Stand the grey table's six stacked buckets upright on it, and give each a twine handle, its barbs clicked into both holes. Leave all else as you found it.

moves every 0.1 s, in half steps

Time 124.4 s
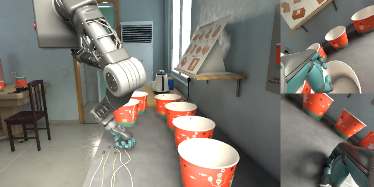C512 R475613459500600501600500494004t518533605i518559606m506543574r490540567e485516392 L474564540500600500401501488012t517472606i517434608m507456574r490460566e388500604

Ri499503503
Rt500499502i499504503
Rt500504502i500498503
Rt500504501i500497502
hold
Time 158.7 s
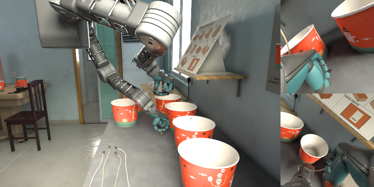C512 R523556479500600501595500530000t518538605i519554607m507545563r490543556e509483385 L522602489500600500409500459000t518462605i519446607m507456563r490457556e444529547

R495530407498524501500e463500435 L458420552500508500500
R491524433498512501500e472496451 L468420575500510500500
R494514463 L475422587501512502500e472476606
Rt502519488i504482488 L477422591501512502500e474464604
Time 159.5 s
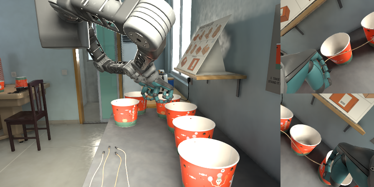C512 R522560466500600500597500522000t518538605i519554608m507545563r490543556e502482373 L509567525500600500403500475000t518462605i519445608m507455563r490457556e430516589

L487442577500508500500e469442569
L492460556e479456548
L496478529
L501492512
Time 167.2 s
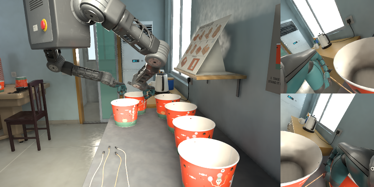C512 R510582583510595530566471569000t518538606i519555608m507545563r490543556e516501474 L463581618526595519455530416000t518462605i519445608m507455563r490457556e352513580

R496504505 L505504497
R485500510 L517500489
R476500514 L525498483
R482500512 L518500488
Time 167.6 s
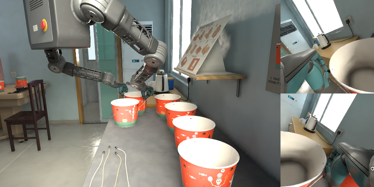C512 R508582585510595530566471569000t518539605i519555608m507545563r490543556e515501477 L466581616526595519455530416000t517462605i519445608m507455563r490457556e355515579

L507500493500500500500
hold
L504500495
hold
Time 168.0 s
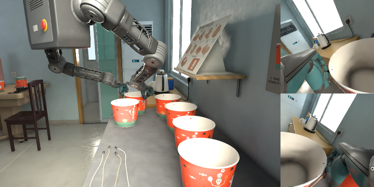C512 R507582585510595530566471569000t517539605i519555608m507545563r490543556e514501477 L466581616526595519455530416000t517461605i519445608m507455563r490457556e355515579

R492500503
R489502502503506505500 L506500491497496495500
R486502505507512507500 L509502489494490492500
R483502507507512507500 L512504485494488492500
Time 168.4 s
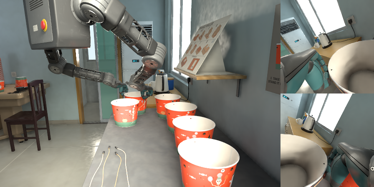C512 R507582585509594533571471564000t517539605i519555608m507545563r490543556e513503477 L467581616528594519460529413000t516461605i519445608m507455563r490457556e356516578

R481504508507510507500 L515504483496490491500
R477502508504508507500 L517502482497494492500
R475502510502504503500 L515502483498496497500
R473502511 L517502482t506481488i504520486
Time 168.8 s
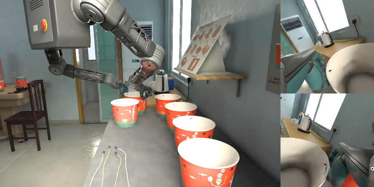C512 R506582586509593535575471559000t515539605i519555608m507545563r490543556e511504478 L468581615531593519466529411000t514461605i519445608m507455563r490457556e357518575

R477502508 L517502482
hold
L514502481499504498500
R482502505497494499500 L510502486500506500500
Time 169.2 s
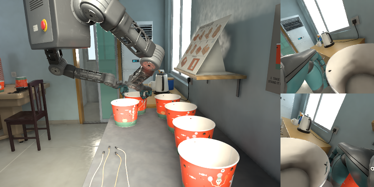C512 R505582587509593535575471559000t515539605i519555608m507545563r490543556e511505478 L469581615531593519466530411000t514461605i519445608m507455563r490457556e357518575

R487500502496490498500e504490507 L508500490501510504500
R491500501495486496500 L504500492503512508500
R494500499494486494500 L502500496503512508500
Le502490511
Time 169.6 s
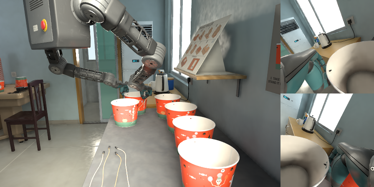C512 R506582586509594532569471566000t516539605i519555608m507545563r490543556e513502478 L468581615528594518458529414000t515461605i519445608m507455563r490457556e357517577

L502500496501502502500
R494502502499498498500
hold
Rt503515491i503485490 Lt504485491i503516490
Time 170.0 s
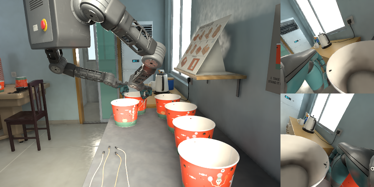C512 R506582586510594532569471567000t516539605i519555608m507545563r490543556e513502478 L468581615528594519458529414000t515461605i519445608m507455563r490457556e357516578

Rt501505497i501494497 Lt501495497i501506497
R496500501t500499500i500501500 L502500496t500501500i500499500
R497502499t500497500i499503500 L501502497t500503500i500497500
R499502498t500495501i499504500 L497502499t500505501i499495499
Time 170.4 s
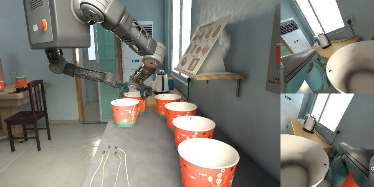C512 R506582586509594532568471567000t516537605i518558608m507545563r490543556e513502478 L468581615528594519458529414000t514463605i519443608m507455563r490457556e357516578

R504502495t501490502i499510499m500499505r500498504 L492502503t502510500i499490499m500501505r500502504
R509500492t502489502i499510499m500498507r500499505 L490498507t502509501i498490500m500501506r500501505
R513492491t501495501i499505500m500498507r500499505 L487490509t502505501i499495500m500500506r500501505
R515480490m500500506r500499505 L487480509t501501501m500500506r500501505
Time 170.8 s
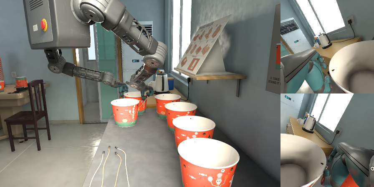C512 R507582584509594532568471567013t517527607i517567607m507543569r490542561e514502477 L466580616528594519458529414013t516472606i517433608m507456568r490458561e355515578

R507462486t500501499m500500504r500499505 L483462504i500501500m500500505r500501505
R497446481i500499500m500500503r500499504e531474479 L483448490m500500504r500501504
R478444467e533476473 L473446467
R461454454e526486470 L467454448500502500500
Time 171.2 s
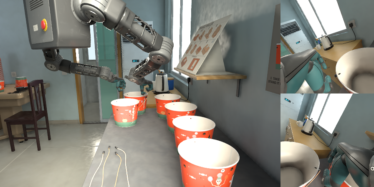C512 R505570578510594532568471567012t517528606i517566608m507543574r490540566e520497472 L461569612528594519458530414012t517472606i517434608m507456574r490460566e348511581

R468474449498500501500e522492468 L470472441499506503500
R485488450496500501500e519492468 L479488444497510507500
R497492432489500502500e525488454 L481492426495522513500
R499492406485500506500e532480437 L473492403495534521500
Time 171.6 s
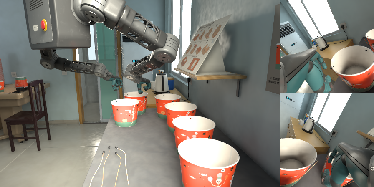C512 R502567564508596527569475568012t517528606i517566608m507543574r490540566e525495463 L455566596523596513446524420012t517472606i517434608m507456574r490460566e342508581

R501494391480498506500e534474429 L470494388492544524500
R506494387477498506500e532470425 L471492386492548527500
R509492388477500506500e527466426 L473492388491546526500
R506492387477500506500e523466424 L475494391491540523500
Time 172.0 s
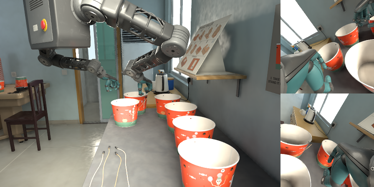C512 R502565539504599512569489571012t517528606i517566608m507543574r490540566e532489447 L448564571507600503419508442012t517472606i517434608m507456574r490460566e338503584

R506494387478500507500e517466421 L481496411493528519500
R506496395482500505500e511470423 L487498439495516511500
R507496421488500503500e506474438 L493498468498508504500
R503500447
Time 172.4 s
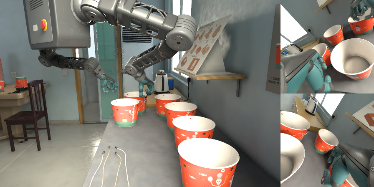C512 R503564520500600501569499572012t517528606i517566608m507543574r490540566e535483431 L445564560501600500413501451012t517472606i517434608m507456574r490460566e339504583

R503500476
R502500492498500501500
hold
hold
B500500499
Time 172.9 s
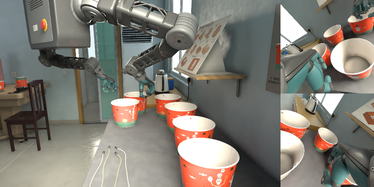C512 R503564516500600500569500572012t517528606i517566608m507543574r490540566e534481428 L445564560500600500413500451012t517472606i517434608m507456574r490460566e339504583

B500500492
B500500480
B500500465
B500500452
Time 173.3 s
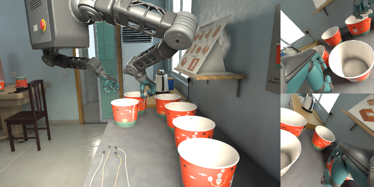C512 R505564511500600500573500568012t517528606i517566608m507543574r490540566e532481421 L450564558500600500410500456012t517472606i517434608m507456574r490460566e345504587

B500500442
B500500434
B500500429
B500500427
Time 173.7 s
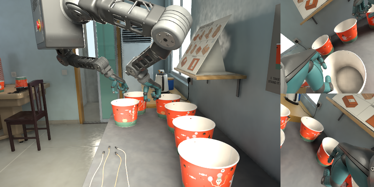C512 R510564491500600500585500552012t517528606i517566608m507543574r490540566e519481398 L465564548500600500403500474012t517472606i517434608m507456574r490460566e368504597

B500500429
B500500433
B500500441
B500500451
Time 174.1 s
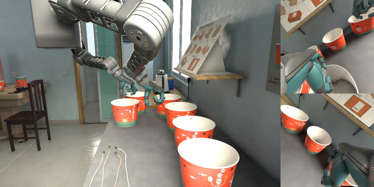C512 R511564470500600500594500534012t517528606i517566608m507543574r490540566e500481377 L478564535500600500400500495012t517472606i517434608m507456574r490460566e393504602

B500500464
B500500478
hold
hold
